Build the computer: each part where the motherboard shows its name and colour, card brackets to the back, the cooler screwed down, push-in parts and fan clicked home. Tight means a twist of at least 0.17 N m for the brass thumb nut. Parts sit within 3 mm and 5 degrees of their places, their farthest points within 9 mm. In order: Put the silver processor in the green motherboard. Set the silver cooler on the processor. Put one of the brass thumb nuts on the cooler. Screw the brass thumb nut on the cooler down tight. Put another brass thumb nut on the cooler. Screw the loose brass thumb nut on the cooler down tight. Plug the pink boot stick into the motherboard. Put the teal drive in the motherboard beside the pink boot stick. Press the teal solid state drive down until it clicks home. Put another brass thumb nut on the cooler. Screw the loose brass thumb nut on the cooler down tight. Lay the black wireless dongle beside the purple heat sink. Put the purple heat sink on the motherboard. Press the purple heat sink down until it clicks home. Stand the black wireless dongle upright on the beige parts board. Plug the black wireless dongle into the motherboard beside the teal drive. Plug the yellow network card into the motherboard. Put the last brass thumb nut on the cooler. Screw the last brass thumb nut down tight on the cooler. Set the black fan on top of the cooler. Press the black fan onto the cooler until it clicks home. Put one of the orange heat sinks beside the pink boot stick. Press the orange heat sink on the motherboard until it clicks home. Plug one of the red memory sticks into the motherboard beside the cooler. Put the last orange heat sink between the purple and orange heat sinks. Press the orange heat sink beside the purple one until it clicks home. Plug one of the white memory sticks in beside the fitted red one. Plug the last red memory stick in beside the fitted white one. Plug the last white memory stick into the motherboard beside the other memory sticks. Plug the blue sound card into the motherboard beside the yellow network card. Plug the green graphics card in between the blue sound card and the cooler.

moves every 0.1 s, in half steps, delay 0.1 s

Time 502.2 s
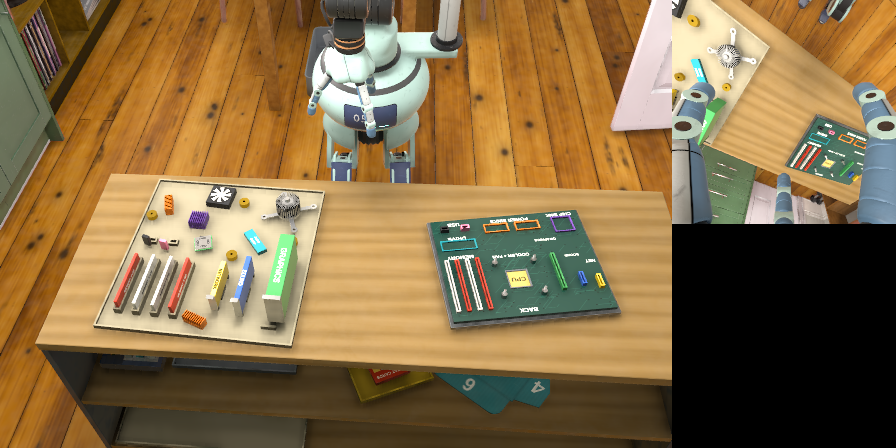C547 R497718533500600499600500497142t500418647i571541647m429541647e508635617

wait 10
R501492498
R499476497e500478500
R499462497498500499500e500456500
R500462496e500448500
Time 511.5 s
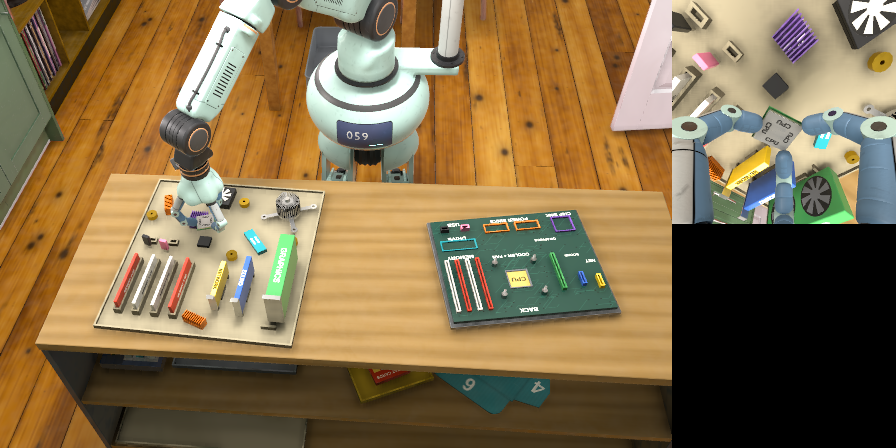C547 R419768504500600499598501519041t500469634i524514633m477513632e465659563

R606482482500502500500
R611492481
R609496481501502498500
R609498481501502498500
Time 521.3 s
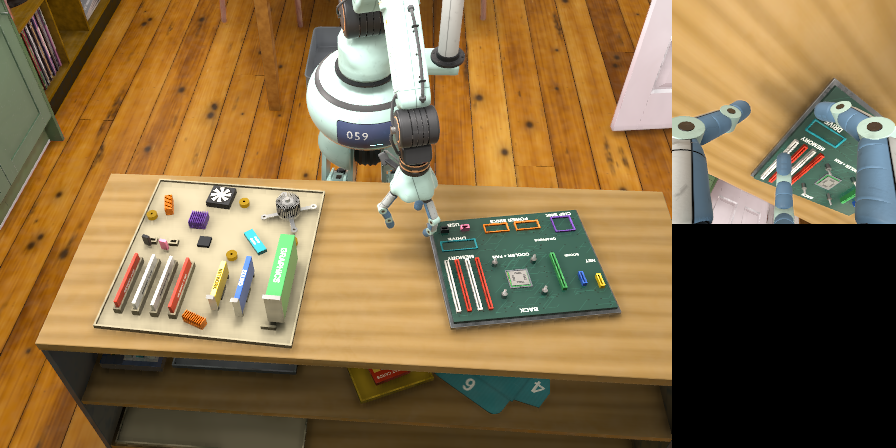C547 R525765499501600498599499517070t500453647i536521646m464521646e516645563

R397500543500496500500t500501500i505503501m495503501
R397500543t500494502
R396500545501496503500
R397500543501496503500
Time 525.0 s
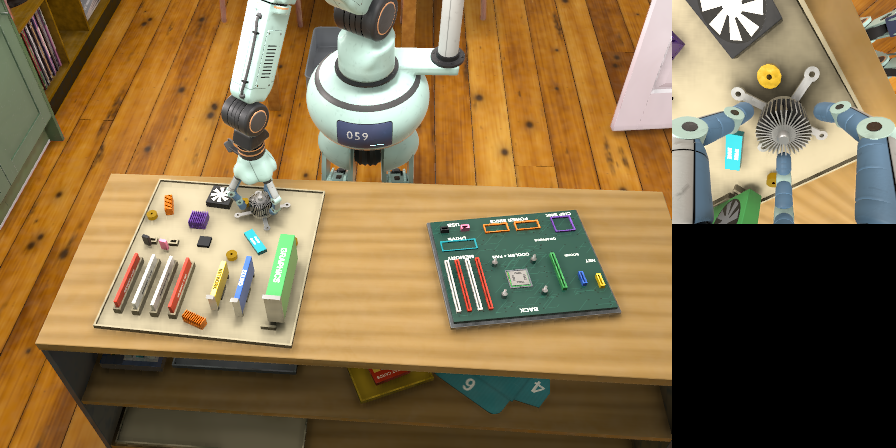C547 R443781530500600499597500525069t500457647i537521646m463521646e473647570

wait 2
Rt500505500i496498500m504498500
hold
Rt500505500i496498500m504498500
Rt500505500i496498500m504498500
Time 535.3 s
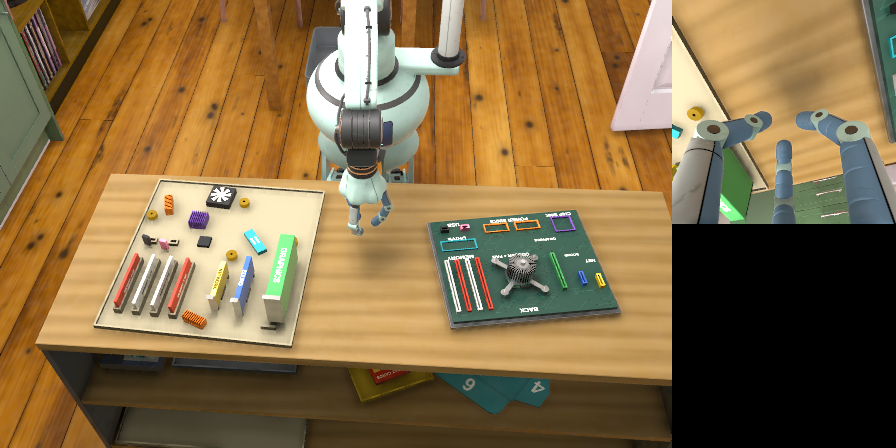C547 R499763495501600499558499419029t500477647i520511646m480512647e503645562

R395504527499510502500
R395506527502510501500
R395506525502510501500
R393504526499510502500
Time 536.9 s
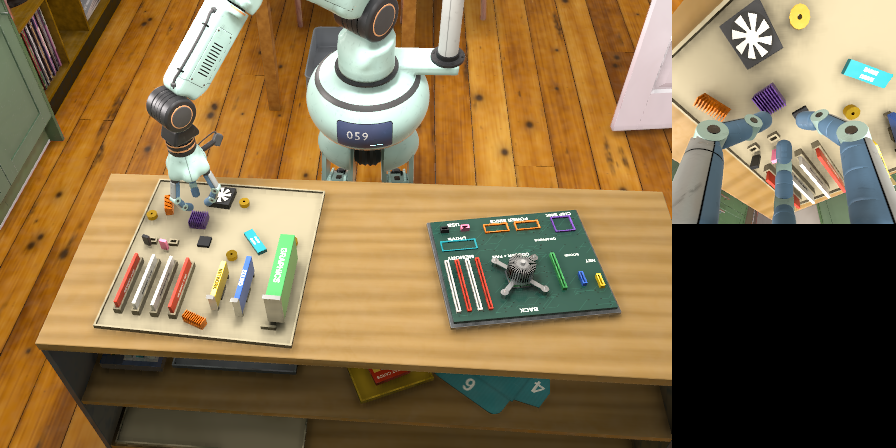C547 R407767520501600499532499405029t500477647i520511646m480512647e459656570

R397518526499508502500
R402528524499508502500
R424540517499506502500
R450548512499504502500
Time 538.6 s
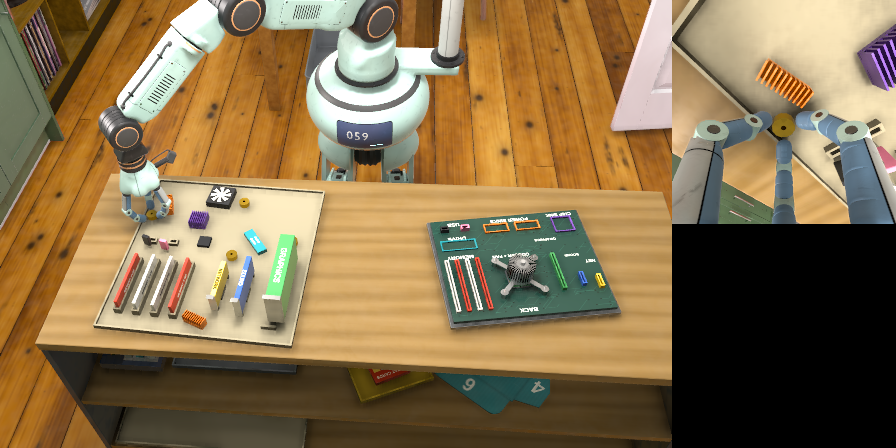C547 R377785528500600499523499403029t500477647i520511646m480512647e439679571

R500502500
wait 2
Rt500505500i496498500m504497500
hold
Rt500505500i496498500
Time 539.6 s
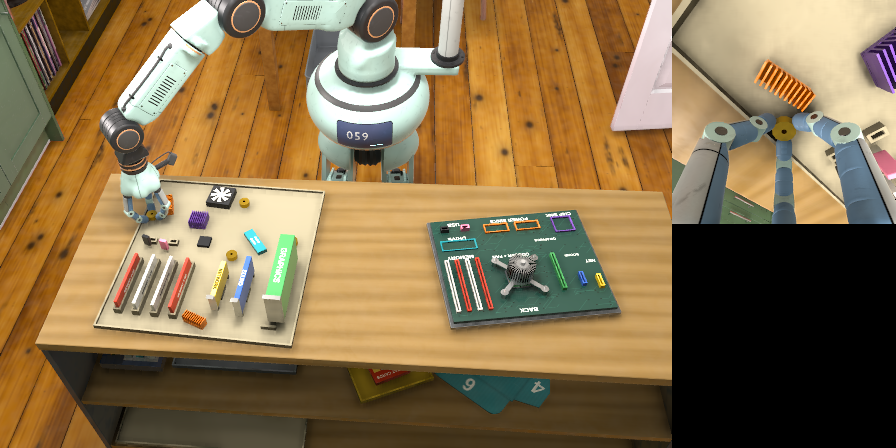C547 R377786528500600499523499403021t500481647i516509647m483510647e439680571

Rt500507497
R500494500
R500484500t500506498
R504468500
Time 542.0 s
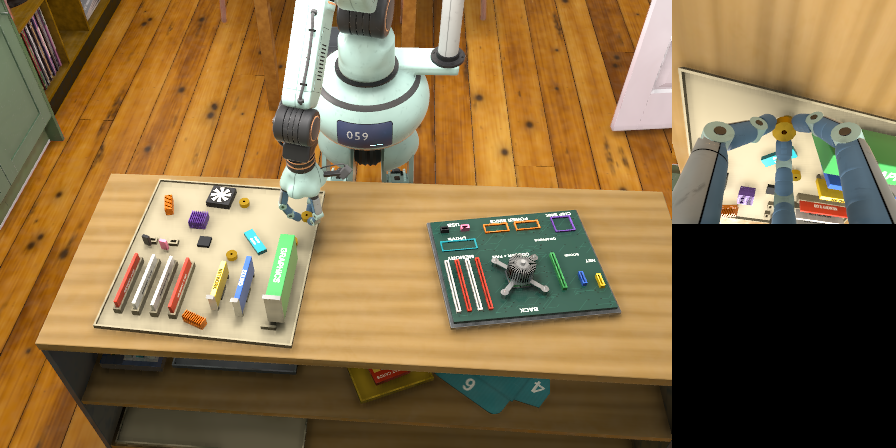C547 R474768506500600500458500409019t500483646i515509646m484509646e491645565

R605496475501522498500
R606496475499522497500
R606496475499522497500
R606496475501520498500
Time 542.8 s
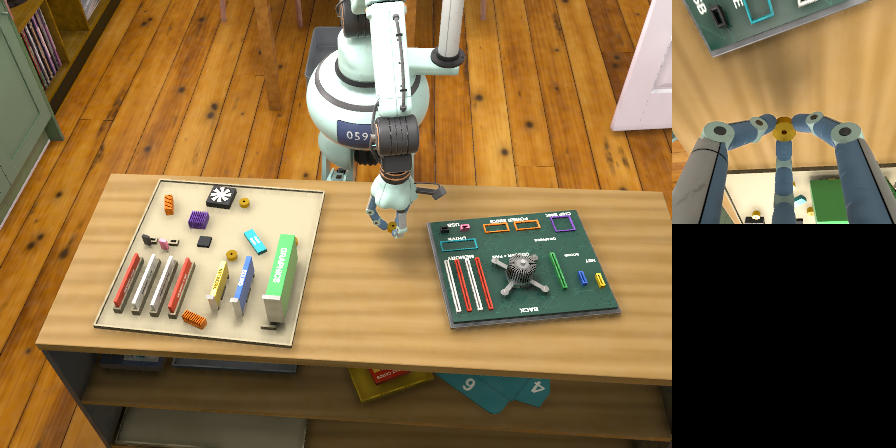C547 R521767494500600500431500427019t500483646i515509646m484509646e512647560

R606496475499520497500
R606496475498520499500
R608498476500522500500
R605500475501522498500
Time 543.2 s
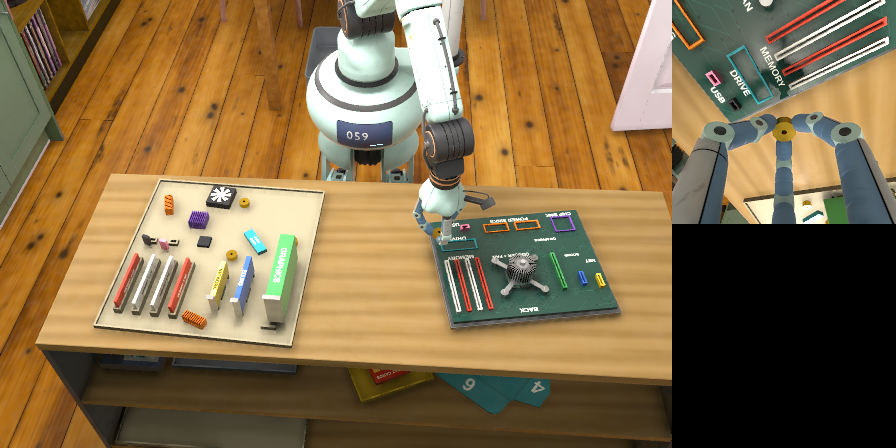C547 R545766489500600499421499439019t500483646i515509646m484509646e523651557

R605502475499520497500
R597508478498516499500
R583518481498512499500
R556524488500508500500
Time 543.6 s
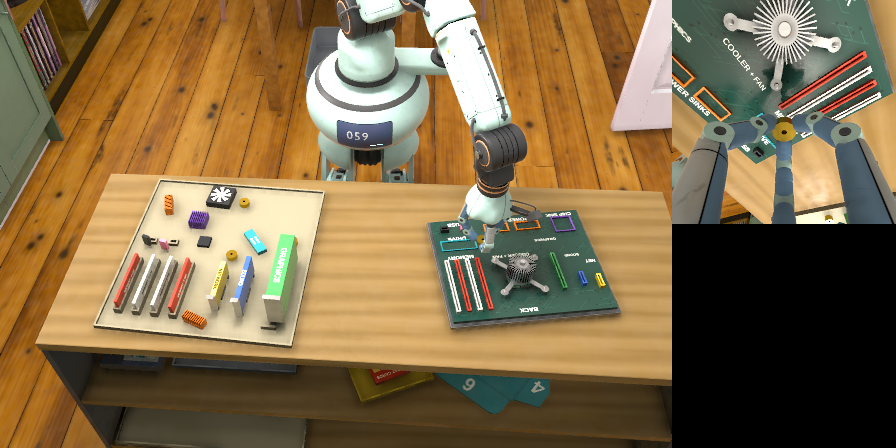C547 R566768484500600499413500451019t500483646i515509646m484509646e535660553

R529524492
R510516497
R503508499499500497500
R500500500
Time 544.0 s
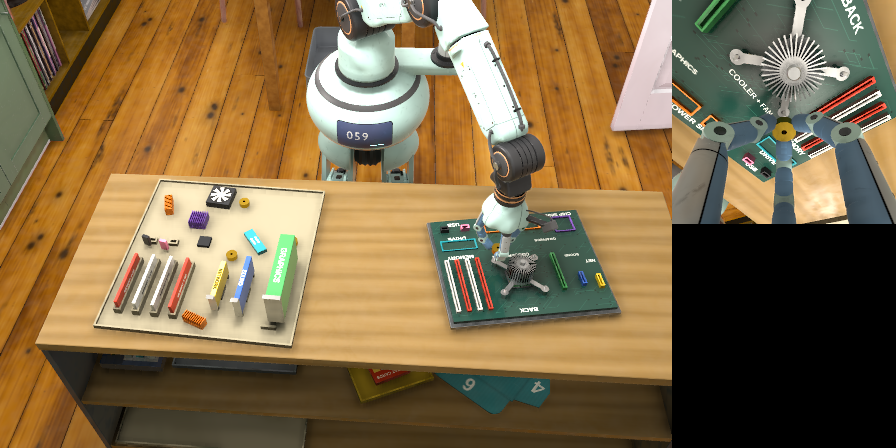C547 R572772482500600499412500453019t500483646i515509646m484509646e540666551

hold
hold
R498510499497500501500
R498520499
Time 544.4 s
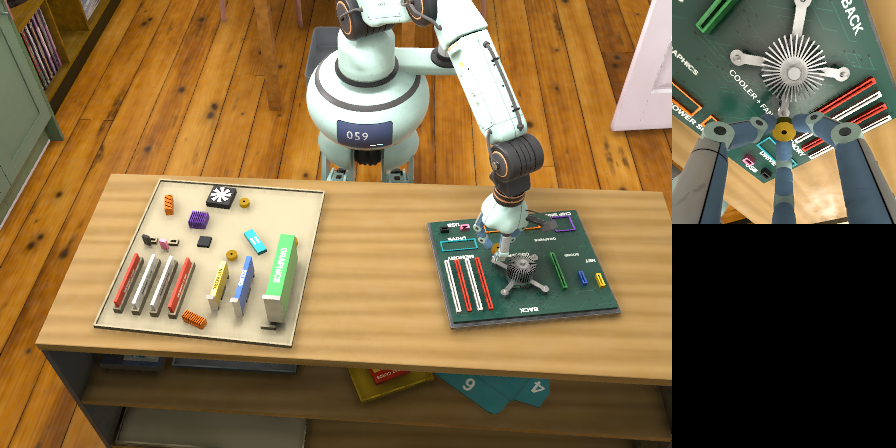C547 R572772482501600499412500453019t500483646i515509646m484509646e539666551

R500522500
R500518500
R500516500
R499516502
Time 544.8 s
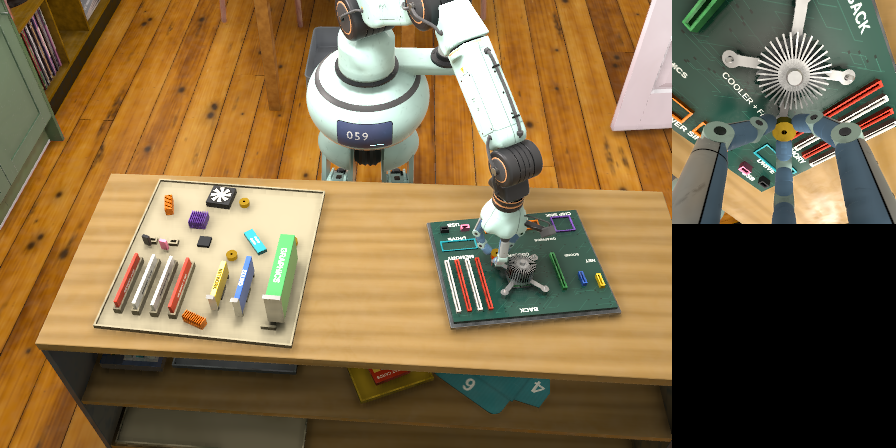C547 R572776482500600498412499453019t500483646i515509646m484509646e540667550

hold
R500502500
hold
Rt500506498i492494496m508494496
Rt500505498i494496496m506496497
R500498500t500502499i498499499m502499499
R500496500t500499500i501501500m499501500
Rt500497500i503502500m497502500
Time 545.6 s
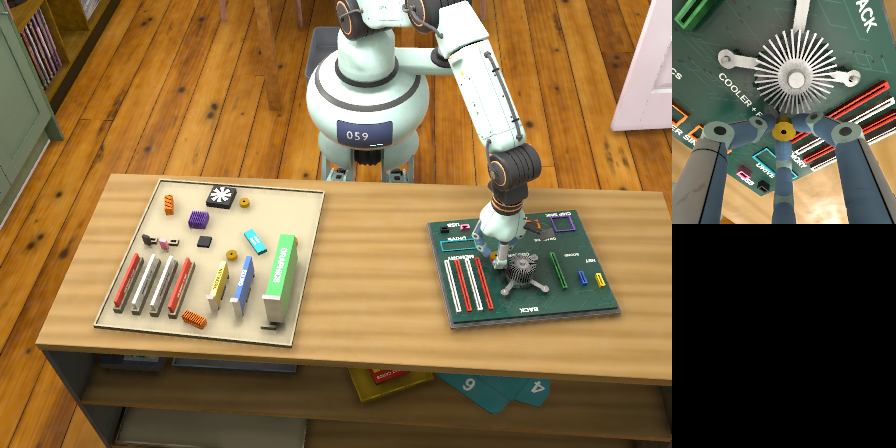C547 R572778482500600498412499453020t500482646i515509646m484509646e540668549

Rt500495500i504502500m496502500
Rt500492500i507504500m493504500
Rt500494500m495503500
hold
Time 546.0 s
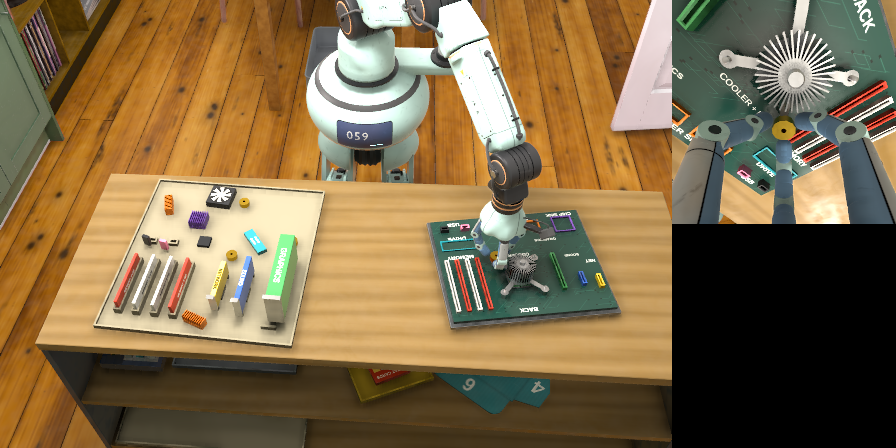C547 R572778482500600498412499453029t500477647i519511646m480511646e540668549

R499500497
R497500480
R492500460502500501500
R479502460
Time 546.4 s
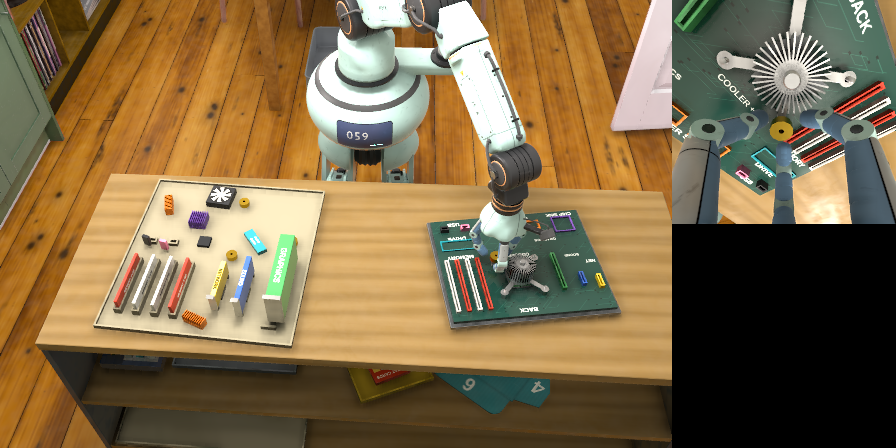C547 R572777481500600498412499453037t500473646i523514646m477513646e540669549

R470502473
R463500490
R462498504
R469500520
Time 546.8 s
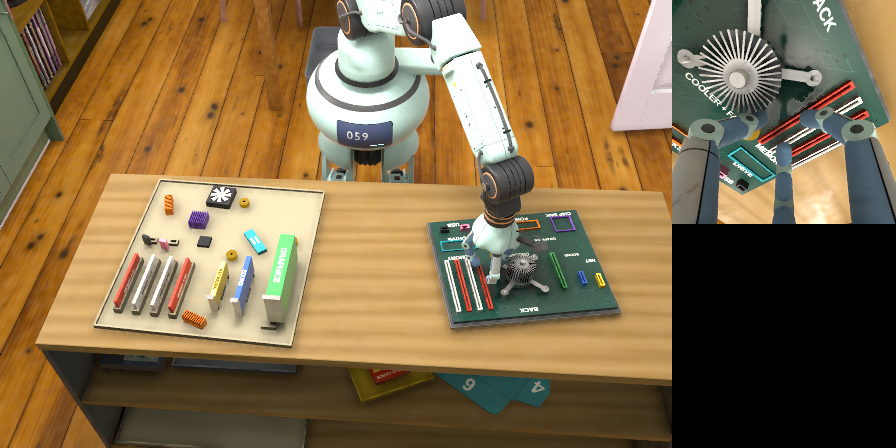C547 R566778474500600499412500453038t500473647i523514646m477513646e537673545

R479502531
R496500537t500498501
R512500535
R526500526t500496501
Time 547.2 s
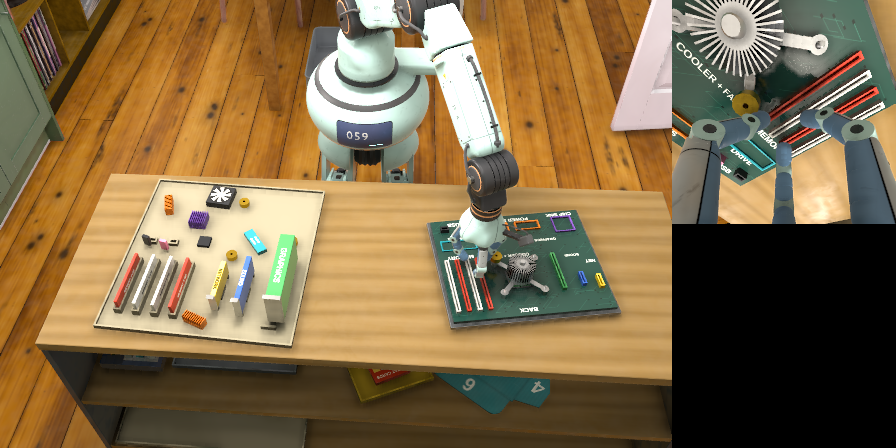C547 R561778480500600499412500453036t500475646i523514646m477513646e535667548

R535500514
R539500498t500494501
R533500481t500495501
R521500468500500500500
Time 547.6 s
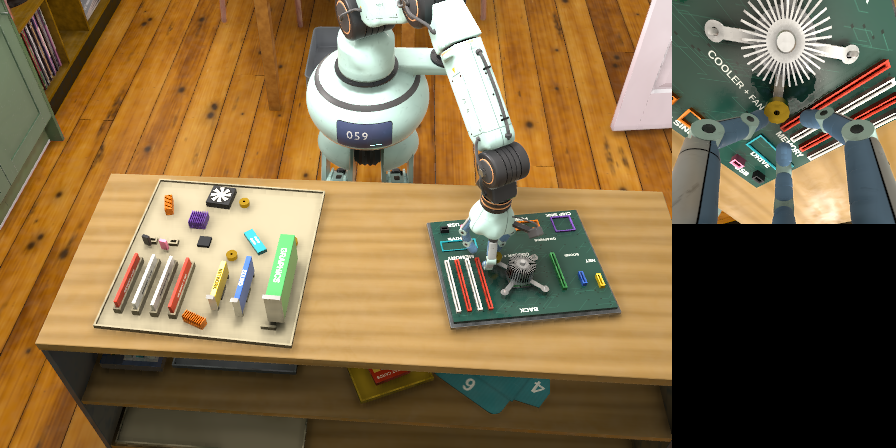C547 R568778483500600499412499453038t500473647i523514646m477513646e538667549

R506502464
R489500468t500502500
R475500475t500503500
R467500487
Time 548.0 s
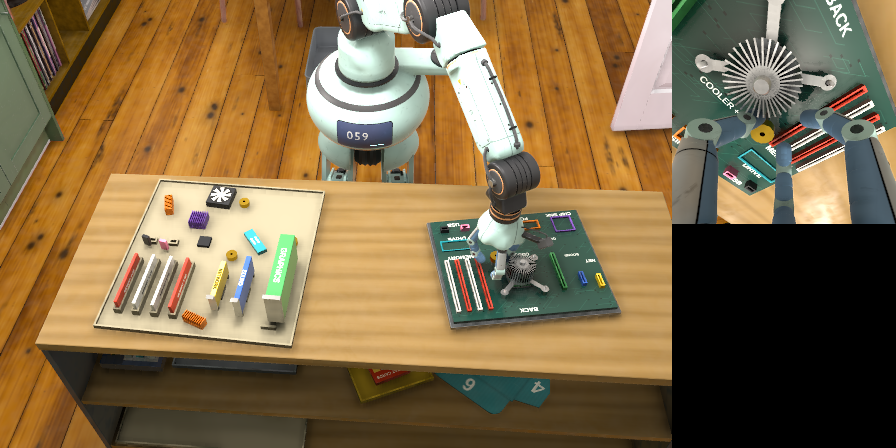C547 R569778476500600499412499453040t500469647i523514646m477513646e539673546

R463500501t500504499
R469500520t500504499
R478500534t500503499
R496500537
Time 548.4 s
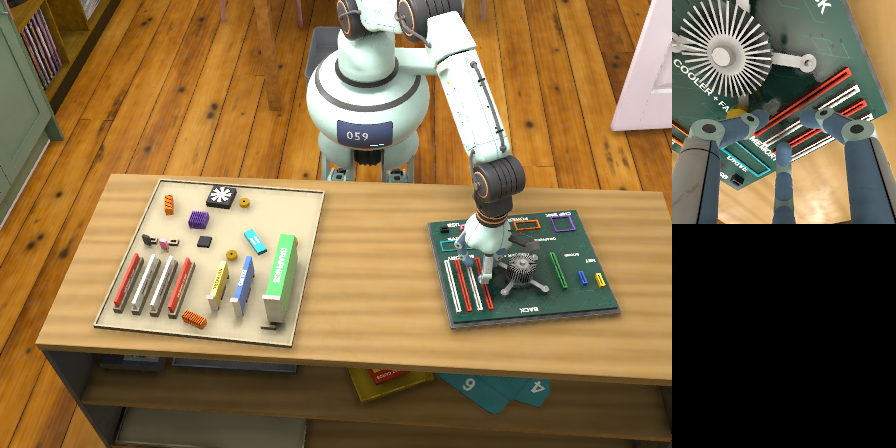C547 R562778476500600499412499453037t500475646i523514646m477513646e535670546

R513500533t500499500
R525500525t500497501
R533500513t500495501
R538500498t500494502
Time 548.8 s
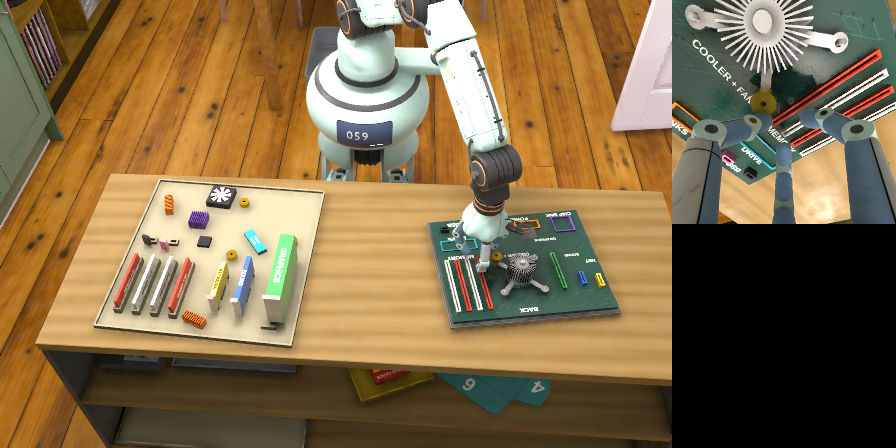C547 R564778483500600499412499453034t500478645i523514646m477513646e536666549

R535500482t500493502
R521500468t500496501
R507502462
R487502467t500501500
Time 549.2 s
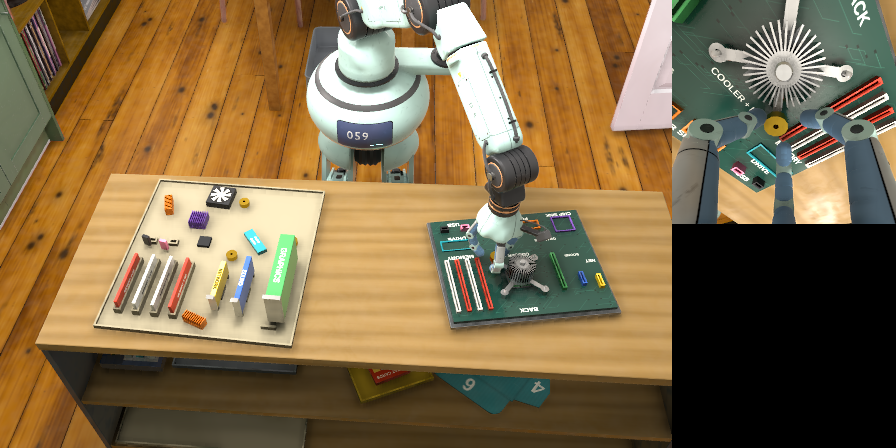C547 R570778480500600499412499453039t500471647i523514646m477513646e539670548

R476500473t500503499
R467500487t500504499
R463500501
R469500520t500505499
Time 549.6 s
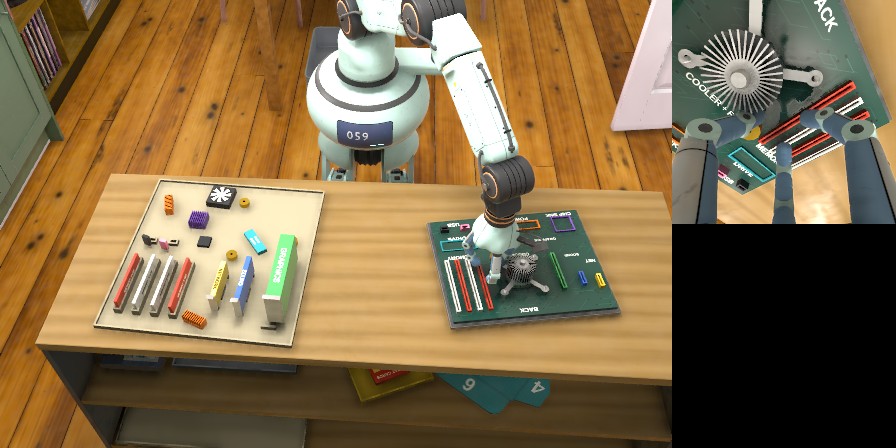C547 R566778474500600499412499453040t500469647i523514646m477513646e537673545

R478500534t500503499
R494500536
R510500534t500499500
R525500525t500497501
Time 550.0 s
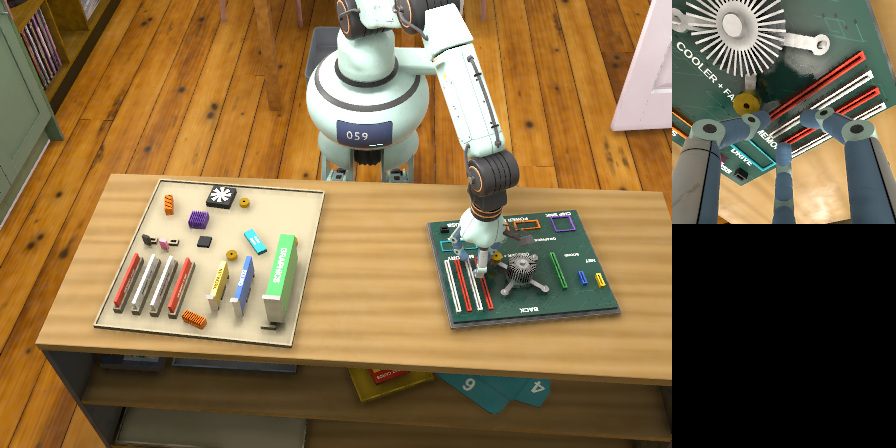C547 R562778480500600499412499453036t500476645i523514646m477513646e535667548

R533500513
R538500498t500494502
R535500482t500494502
R524500466t500496501
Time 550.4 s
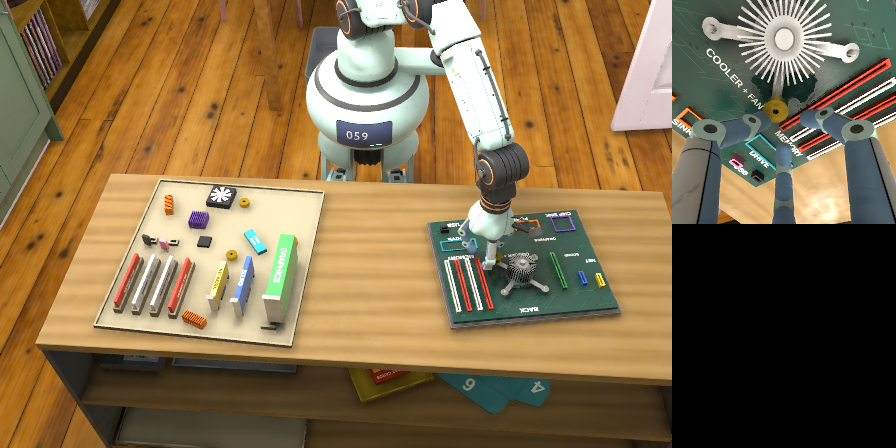C547 R567778484500600499412499453037t500474646i523514646m477513646e538667549

R507502462
R487502467t500501500
R476500473
R468500487t500503499
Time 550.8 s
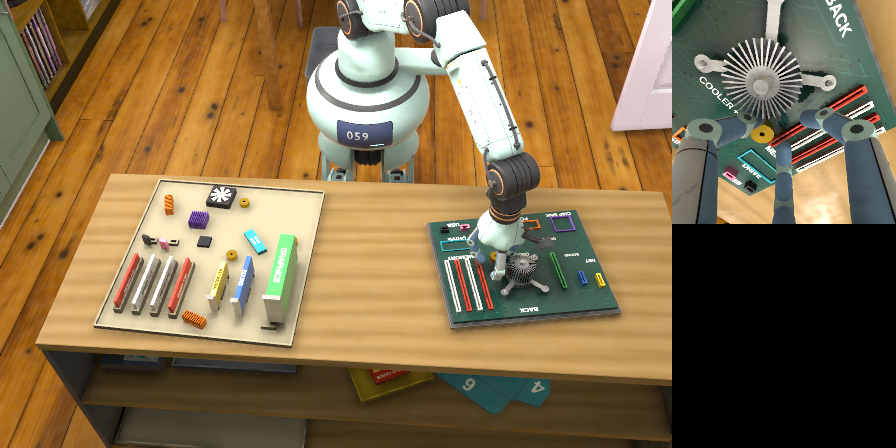C547 R569778476500600499412499453040t500470647i523514646m477513646e539673546

R462500502t500505499
R467500519
R477500532t500502500
R496500537
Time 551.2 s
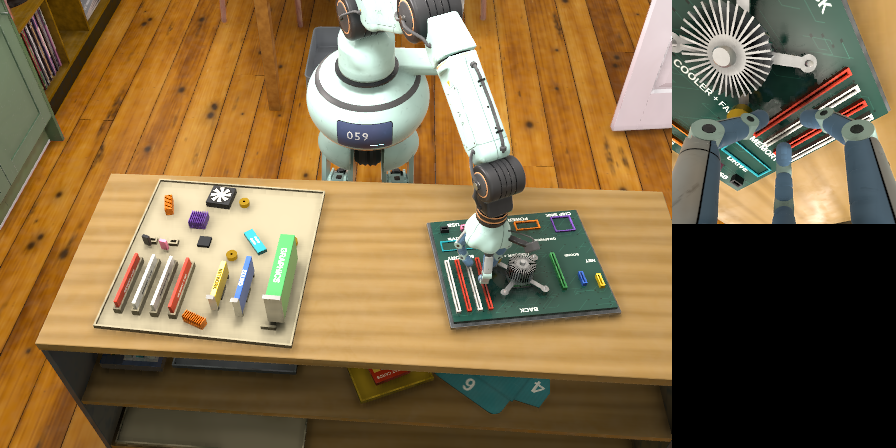C547 R562778476500600499412499453037t500475646i523514646m477513646e535671546

R512500535t500499500
R525500525
R533500513t500495501
R539500498
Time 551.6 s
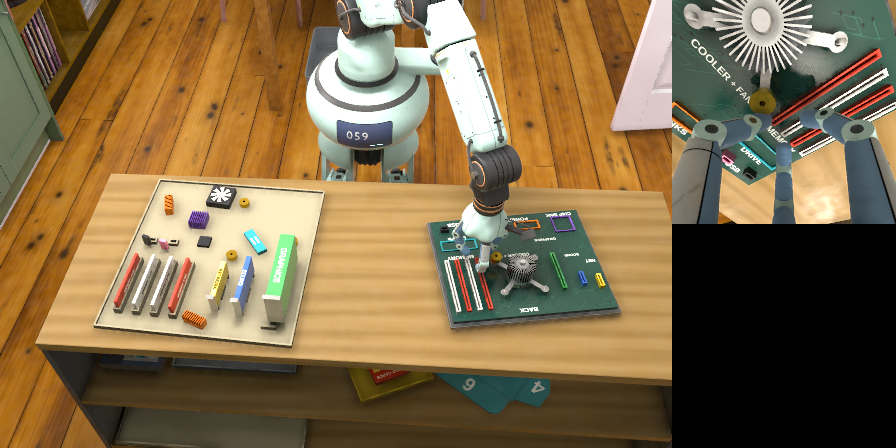C547 R564778483500600499412499453035t500478645i523514646m477513646e536666549

R535500482t500493502
R522500466t500496501
R507502462
R489502468t500501500
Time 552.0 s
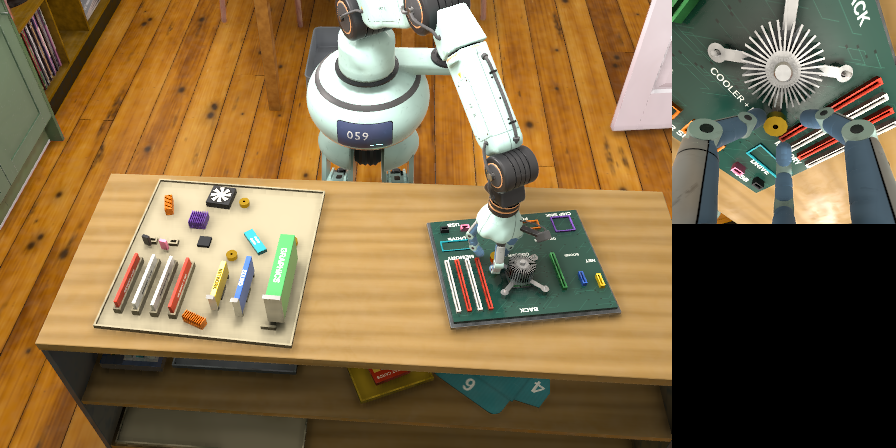C547 R570778480500600499412499453040t500470647i523514646m477513646e539670548

R476500473t500503499
R467500487
R462500502t500504499
R469498518
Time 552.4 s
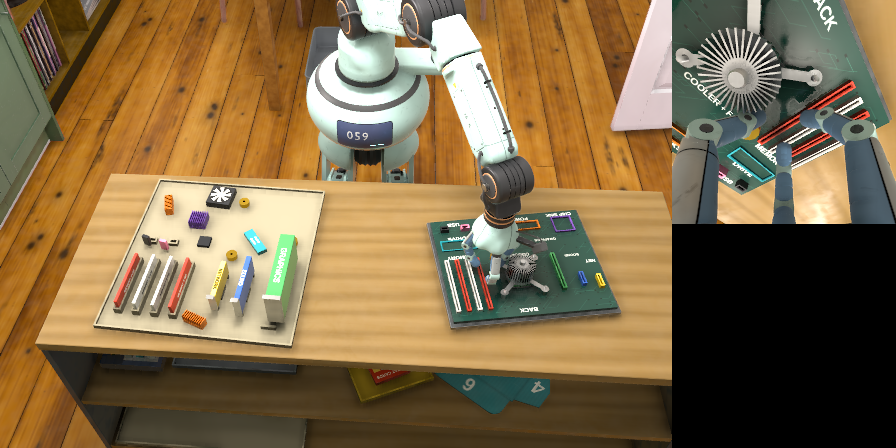C547 R566778474500600499412499453039t500471647i523514646m477513646e537673545

R479500532t500502500
R496500537
R512500535
R526500526t500497501
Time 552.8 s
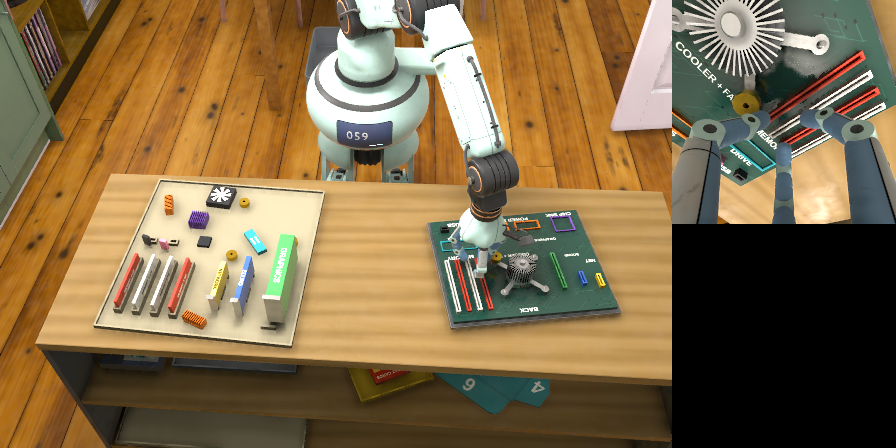C547 R561778480500600499412499453036t500476646i523514646m477513646e535667548

R534500511
R538500496t500494501
R534500484t500494501
R522500483t500496501
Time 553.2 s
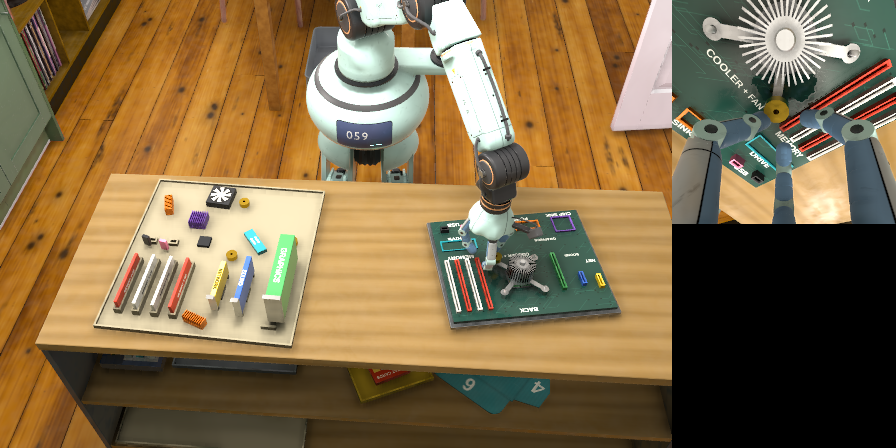C547 R567778483500600499412499453037t500474646i523514646m477513646e538667549

hold
Rt500501500
hold
R501500496t500502499
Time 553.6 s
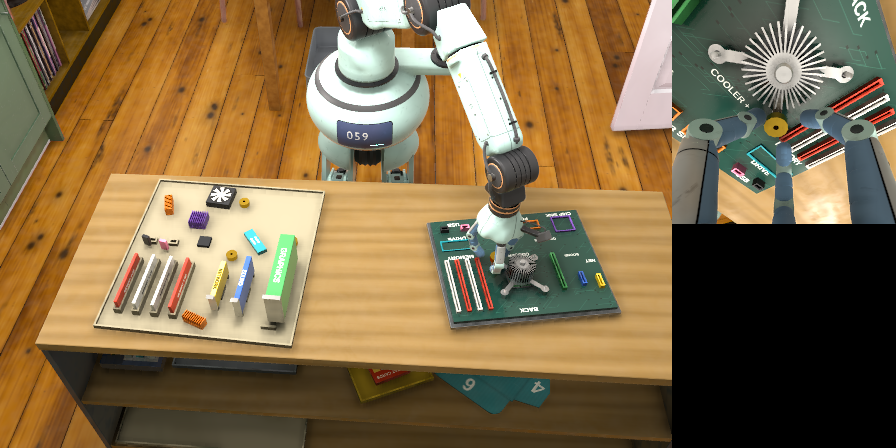C547 R570778481500600499412499453039t500470647i523514646m477513646e539669548

R500500483
R499500470t500501500
R487500467t500502500
R474500473
